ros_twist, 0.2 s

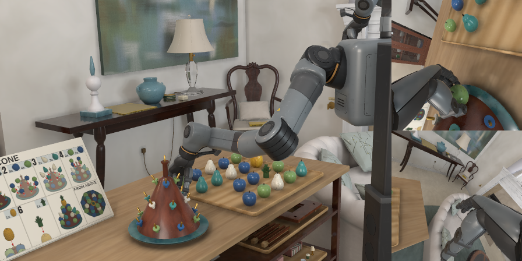R 544 -65 505, 0 0 -100, 100 0 0, 96, tips 17 -13 122, 29 106 123, 6 107 125, -18 107 121. L 168 644 79, -44 17 -88, -83 -45 33, 45, tips 17 -14 124, 26 -76 125, 6 -76 125, -14 -43 56. Base. Camera -1316 632 645, 97 -3 -23, -4 -100 -4

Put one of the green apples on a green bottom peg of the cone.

right_twist: {linear: {x: 0.000, y: 0.000, z: 0.000}, angular: {x: 0.00, y: 0.00, z: 0.00}}
right_gripper: {position: 0.096}
right_thumb: {thumb_x: 0.000, thumb_y: 0.000, thumb_z: 0.000}
right_index: {index_x: 0.000, index_y: 0.000, index_z: 0.000}
right_middle: {middle_x: 0.000, middle_y: 0.000, middle_z: 0.000}
right_ring: {ring_x: 0.000, ring_y: 0.000, ring_z: 0.000}
left_twist: {linear: {x: 0.001, y: 0.001, z: 0.002}, angular: {x: 0.03, y: -0.01, z: 0.08}}
left_gripper: {position: 0.047}
left_thumb: {thumb_x: -0.001, thumb_y: 0.014, thumb_z: 0.000}
left_index: {index_x: 0.000, index_y: -0.008, index_z: 0.000}
left_middle: {middle_x: 0.000, middle_y: -0.008, middle_z: 0.000}
left_ring: {ring_x: 0.000, ring_y: 0.008, ring_z: 0.000}
cmd_vel: {linear: {x: 0.000, y: 0.000}, angular: {z: 0.00}}
